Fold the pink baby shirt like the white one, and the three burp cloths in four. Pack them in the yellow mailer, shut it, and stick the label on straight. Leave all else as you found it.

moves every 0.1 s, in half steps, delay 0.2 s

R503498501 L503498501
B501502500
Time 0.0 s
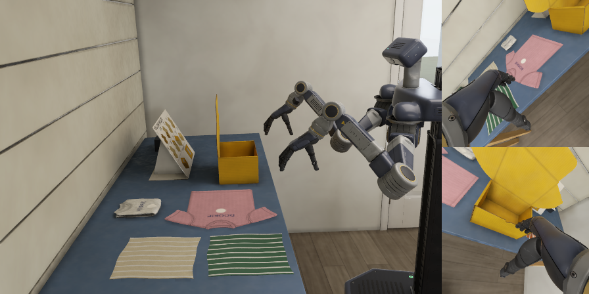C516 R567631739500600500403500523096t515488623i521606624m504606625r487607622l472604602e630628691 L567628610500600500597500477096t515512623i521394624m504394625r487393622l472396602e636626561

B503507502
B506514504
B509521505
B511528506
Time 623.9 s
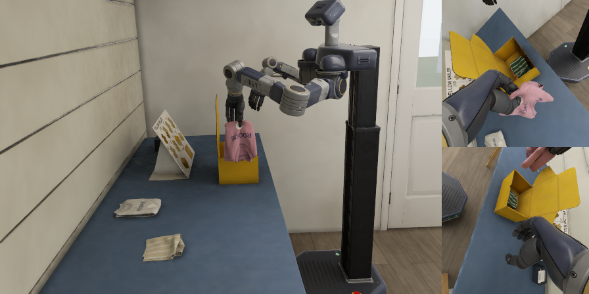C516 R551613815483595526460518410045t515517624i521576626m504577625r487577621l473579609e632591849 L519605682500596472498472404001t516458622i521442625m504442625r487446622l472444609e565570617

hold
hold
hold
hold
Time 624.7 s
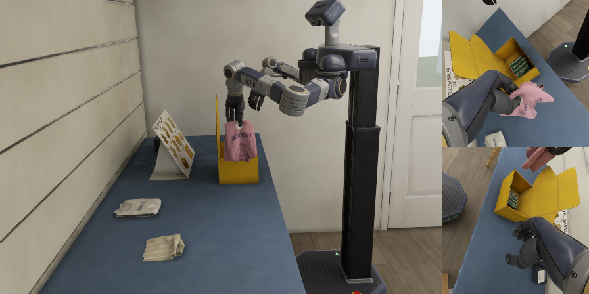C516 R551613815483595526460518410045t515517624i521576626m504577625r487577621l473579609e632591849 L519604686499596471496471404001t516458622i521442625m504442625r487446622l472444609e560569621

L503498564491508499500i500508497m501504499
L504500562492508501500r500501500
L504502562494510500500
L503504563494510500500l501501500
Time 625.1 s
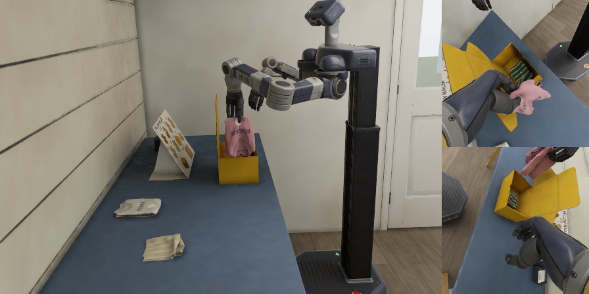C516 R551613815483595526460518410045t515517624i521576626m504577625r487577621l473579609e632591850 L519604700498594465489465407001t516458622i521442625m504442625r487446622l472444609e551565631

L503506564493510498500
L503504564493510498500
L503506563492510501500
L502508556494510500500
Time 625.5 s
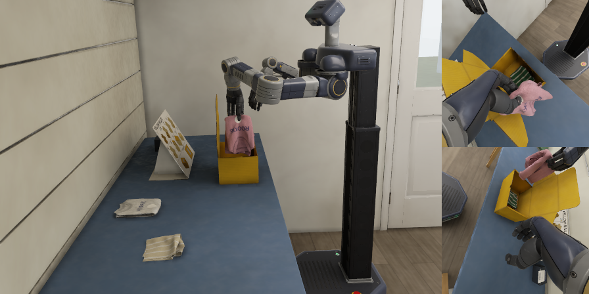C516 R551613815483595526460518410045t515517624i521576626m504577625r487577621l473579609e632591850 L519605713496592461482460410001t517458622i521442625m505442625r487447622l473445609e545563641

L504506535
L503500509500502500500
hold
hold
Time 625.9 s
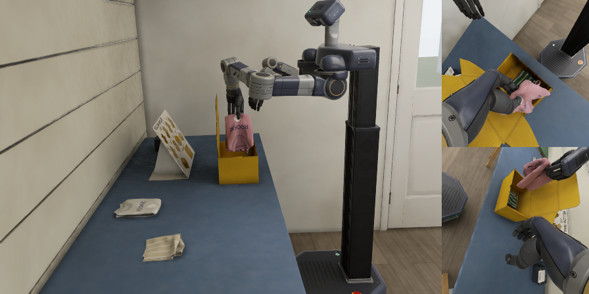C516 R551613815483595526460518410045t515517624i521576626m504577625r487577621l473579609e632591850 L519607724494590456476456413001t517458622i521442625m505443625r487447622l473445609e540561654

hold
hold
hold
L503500497
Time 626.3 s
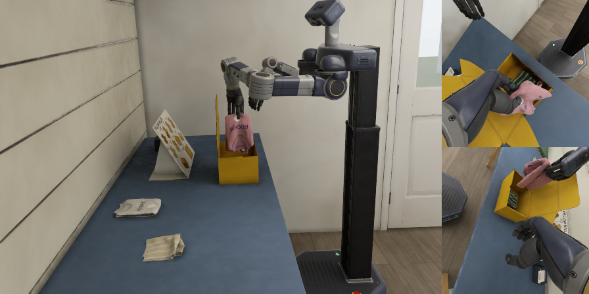C516 R551613815483595526461518410045t515517624i521576626m504577625r487577621l473579609e632591850 L519606724494590457476456413001t517458622i521442625m505443625r487447622l473445609e540561654

hold
hold
hold
hold
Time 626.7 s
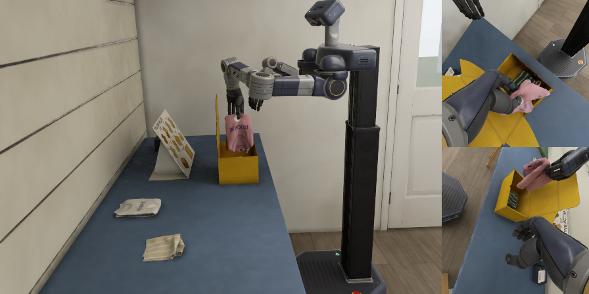C516 R551613815483595526460518410045t515517624i521576626m504577625r487577621l473579609e632591850 L519607724494590457476456413001t517458622i521442625m505443625r487447622l473445609e540561654

hold
hold
hold
hold
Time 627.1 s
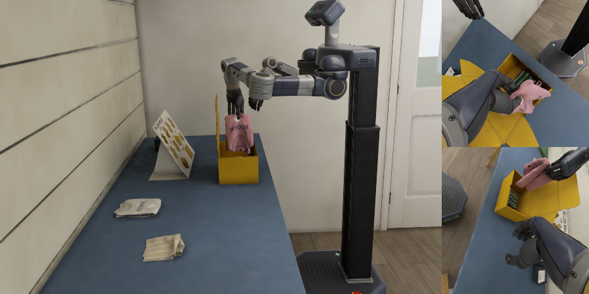C516 R551613815483595526460518410045t515517624i521576626m504577625r487577621l473579609e632591850 L519607724494590457476456413001t517458622i521442625m505443625r487447622l473445609e540561654

hold
hold
hold
hold
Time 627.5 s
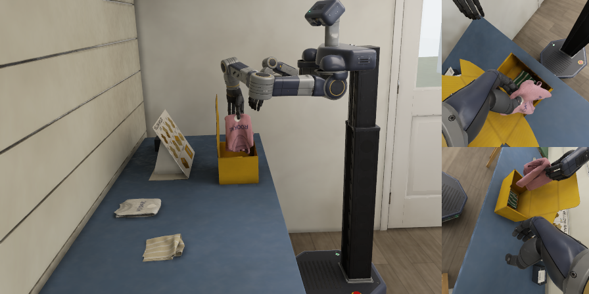C516 R551613815483595526460518410045t515517624i521576626m504577625r487577621l473579609e632591850 L519607724494590457476456413001t517458622i521442625m505443625r487447622l473445609e540561654

hold
hold
hold
hold
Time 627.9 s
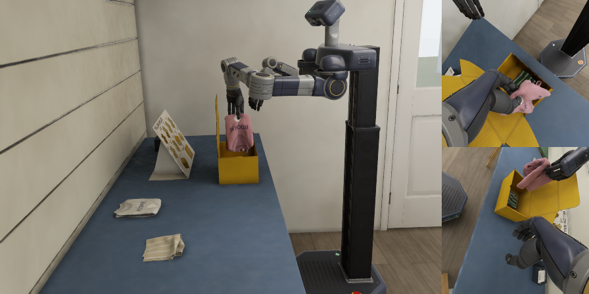C516 R551613815483595526460518410045t515517624i521576626m504577625r487577621l473579609e632591850 L519607724494590457476456413001t517458622i521442625m505443625r487447622l473445609e540561654

hold
hold
hold
hold
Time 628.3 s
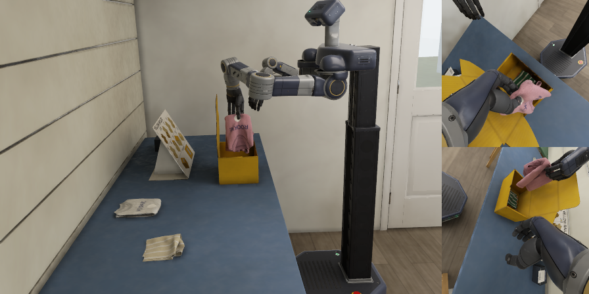C516 R551613815483595526460518410045t515517624i521576626m504577625r487577621l473579609e632591850 L519607724494590457476456413001t517458622i521442625m505443625r487447622l473445609e540561654

hold
hold
hold
hold
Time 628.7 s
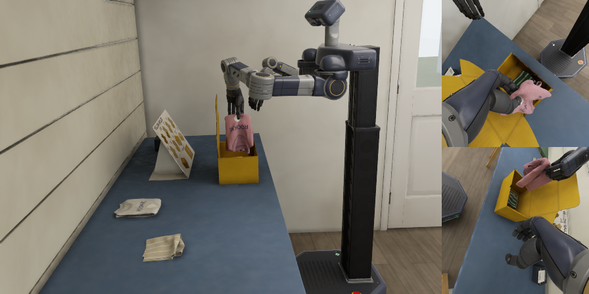C516 R551613815483595526460518410045t515517624i521576626m504577625r487577621l473579609e632591850 L519607724494590457476456413001t517458622i521442625m505443625r487447622l473445609e540561654

hold
hold
hold
hold
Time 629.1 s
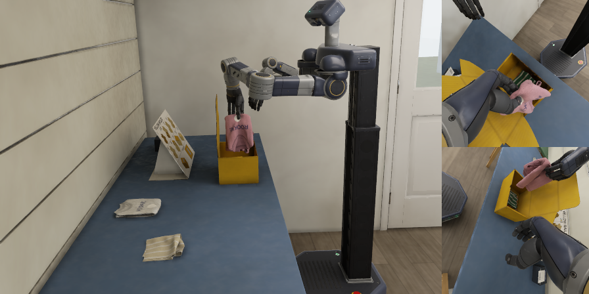C516 R551613815483595526460518410045t515517624i521576626m504577625r487577621l473579609e632591850 L519607724494590457476456413001t517458622i521442625m505443625r487447622l473445609e540561654

hold
hold
hold
hold
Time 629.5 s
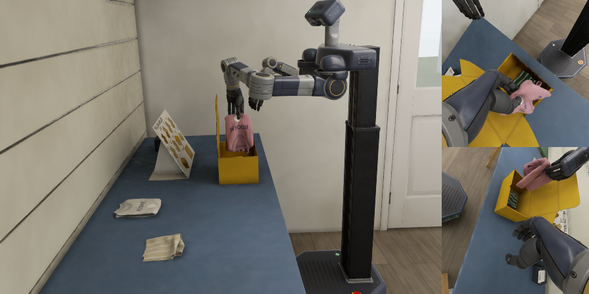C516 R551613815483595526460518410045t515517624i521576626m504577625r487577621l473579609e632591850 L519607724494590457476456413001t517458622i521442625m505443625r487447622l473445609e540561654

hold
hold
L502500499
L501506508508496499500
L501514516518492496500
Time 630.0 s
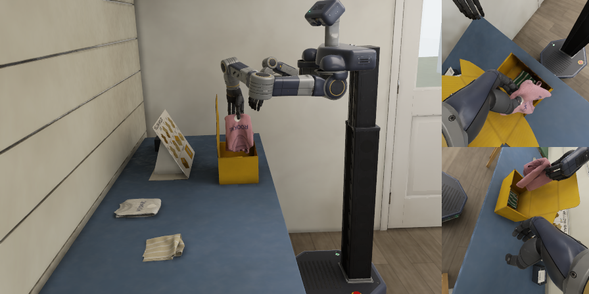C516 R551613815483595526460518410045t515517624i521576626m504577625r487577621l473579609e632591850 L519607724494590457476456413001t517458622i521442625m505443625r487447622l473445609e540561654

L501518521523490494500
L502520518522492497500
L503532508514494497500
L502544495e505538490
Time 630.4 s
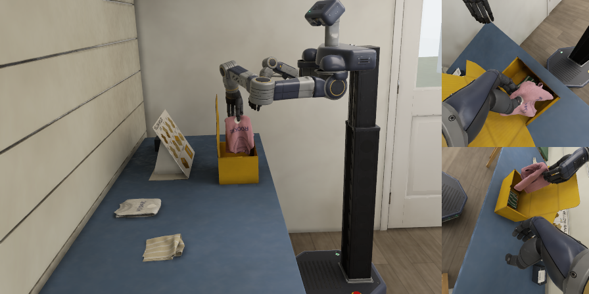C516 R551613815483595526460518410045t515517624i521576626m504577625r487577621l473579609e632591850 L519611729499595470481470406001t517458622i521442625m505442625r487447622l473445609e540567651

L502550489
L502548487
L503536478494500502500
L503522465490500501500
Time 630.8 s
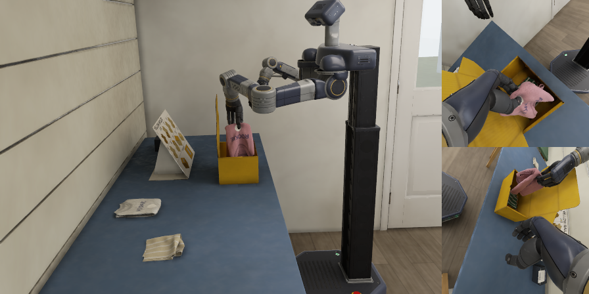C516 R551613815483595526460518410045t515517624i521576626m504577625r487577621l473579609e632591849 L519621728501596472482472406001t517458622i521442625m505442625r487447622l473445609e542575648

L501514460488500502500
L501514460488500502500
L503514461488500502500
L502516463490500501500
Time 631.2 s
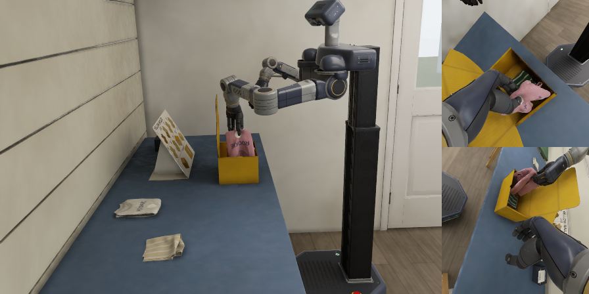C516 R551613815483595526460518410045t515517624i521576626m504577625r487577621l473579609e632591849 L519626720499593464482464408001t517458622i521442625m505442625r487447622l473445609e543574645

L504528475494500500500
L505536490496500499500
L503534514494496500500
L501526534494492502500
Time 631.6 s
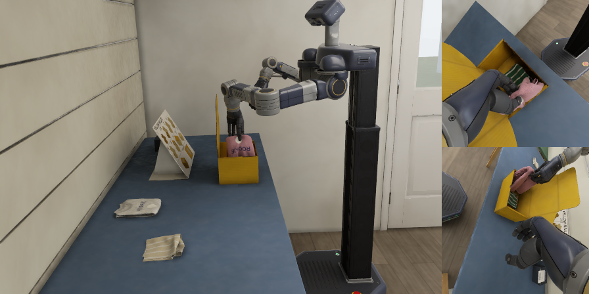C516 R551613815483595526460518410045t515517624i521576626m504577625r487577621l473579609e632591849 L520632715499591459482459410001t517458622i521442625m505443625r487447622l473445609e544576643

L501522540494492502500
L501522540495494504500
L500522538495494504500
L502522537497494503500
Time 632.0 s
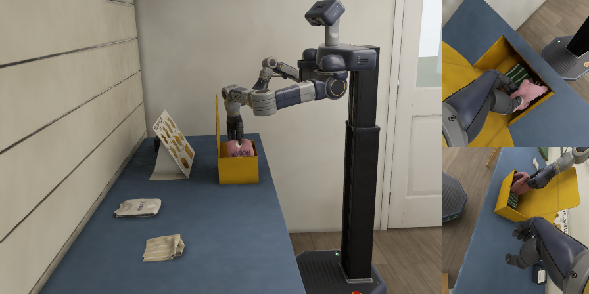C516 R551613815483595526460518410045t515517624i521576626m504577625r487577621l473579609e632591850 L519637723500589454488455412001t517458622i521442625m505443625r487447622l473445609e541577651

L503526539497494503500
L502532542497496503500
L500536544497496503500
L500536544497494503500
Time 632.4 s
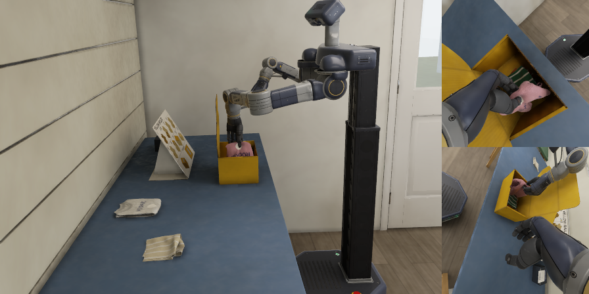C516 R551613815483595526460518410045t515517624i521576626m504577625r487577621l473579609e632591849 L519643731501587451492452413001t517458622i521442625m505443625r487447622l473445609e538578661

L501536540499496504500
L502536535504498505500
L504538535506498504500
L503538533508498504500
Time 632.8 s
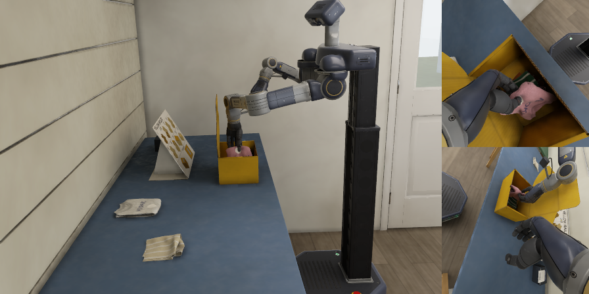C516 R551613815483595526460518410045t515517624i521576626m504577625r487577621l473579609e632591850 L519652741500587451496451413001t516458622i521442625m505443625r487447622l473445609e538582671

L502532529513498502500
L500526523520498502500
L501526521523500500500
L502524518523500500500
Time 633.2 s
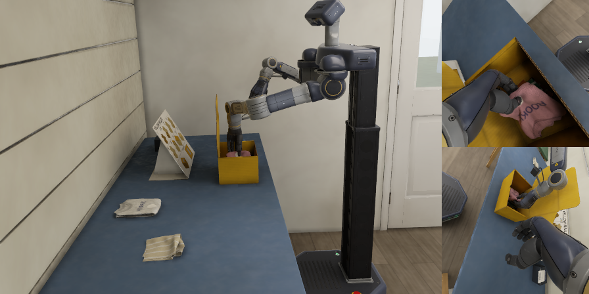C516 R551613815483595526460518410045t515517624i521576626m504577625r487577621l473579609e632591850 L519659748500591459498459409001t516458622i521442625m505443625r487447622l473445609e539587673

L501514510
L501502502504500501500
L502498499
hold
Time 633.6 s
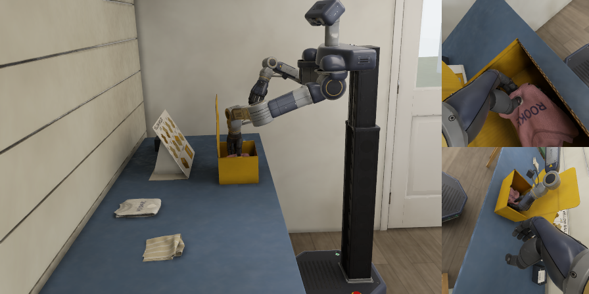C516 R551613815483595526461518410045t515517624i521576626m504577625r487577621l473579609e632591850 L519663751500595469498469405001t516458622i521442625m505442625r487447622l473445609e540591671

hold
hold
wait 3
L500502500511500501500
L499506503519500500500
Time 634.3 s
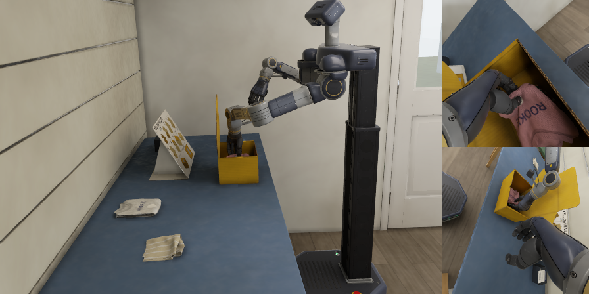C516 R551613815483595526460518410045t515517624i521576626m504577625r487577621l473579609e632591850 L519663751500595469498469405001t516458622i521442625m505442625r487447622l473445609e540591671

L499508503521500499500
L499508504522500501500
L500508506523500500500
L499508504521500499500
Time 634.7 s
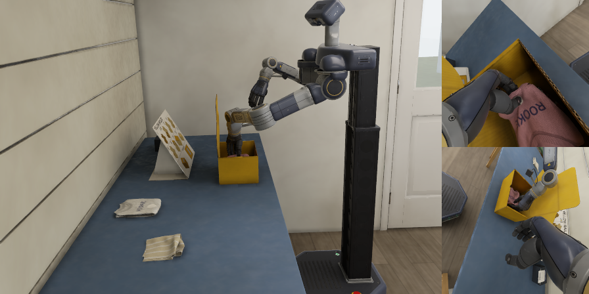C516 R551613815483595526460518410045t515517624i521576626m504577625r487577621l473579609e632591850 L518665753500598481498481402001t516458622i521442625m505442625r487447622l473445609e543597665

L501504502513500500500
hold
hold
hold
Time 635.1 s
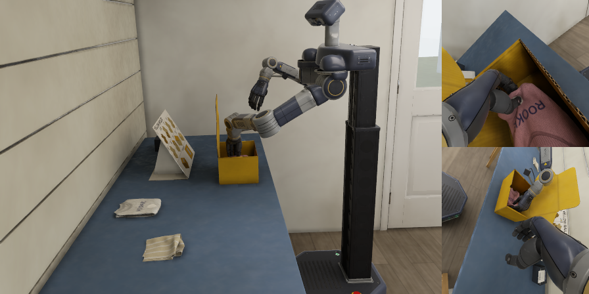C516 R551613815483595526460518410045t515517624i521576626m504577625r487577621l473579609e632591849 L518666754500600493498493400001t516458622i521442625m505442625r487447622l473445609e545601662

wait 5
L501500497502500499500t500491497i499507498
Lt500493498i499506498m500503499
L501498497504500501500t500496499i499504499m500501499r500498500l499498500
L504498499504500501500t499504501i500500499m500498500r500494500l499493500
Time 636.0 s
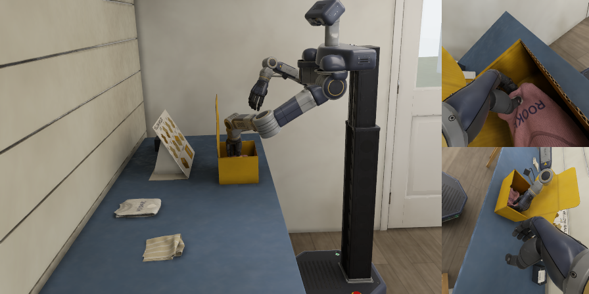C516 R551613815483595526460518410045t515517624i521576626m504577625r487577621l473579609e632591850 L518666754500600494498494400001t516458623i521442625m505442625r487447622l473445609e545601662

L504500499504500501500t499511501i500495500m500494500r501492499l500493500
L504500499504500501500t499510501i500496500m500496500r500493500l500493500
L501498497t499513501i500492501m500493500r500491500l500491500
L501498497504500499500t500506501i500496500m500497500r500495500l500494500
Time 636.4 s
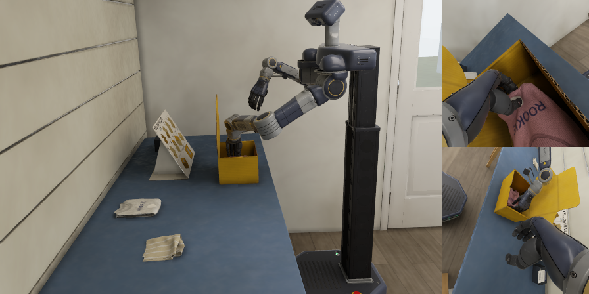C516 R551613815483595526460518410045t515517624i521576626m504577625r487577621l473579609e632591850 L518666755500600497498497400013t515466624i521438625m504438625r488439621l472438609e546602660

L501498497504500499500t500508500i500493500m500493500r500492500l500492500
L501498497504500501500
L502486499
L502472499t500501500
